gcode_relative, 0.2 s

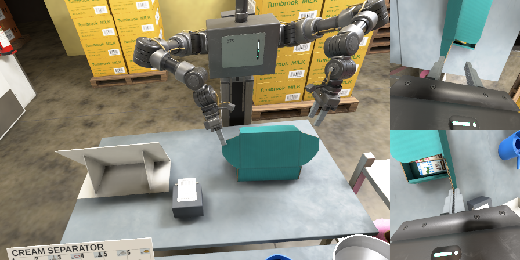R 594 -139 981, 36 31 -88, 93 -2 37, 2. L 575 223 1058, 5 -23 -97, -100 1 -6, 49. Base. Camera 1363 -185 1685, -77 -7 -63, -1 100 -9

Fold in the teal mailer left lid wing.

T1 G91 G1 X22.1 Y-0.5 Z5.6 A0.2 B10.3 C0.2 S0.0
T2 G91 G1 X29.4 Y23.0 Z-11.5 A-3.5 B-0.4 C0.0 S39.5
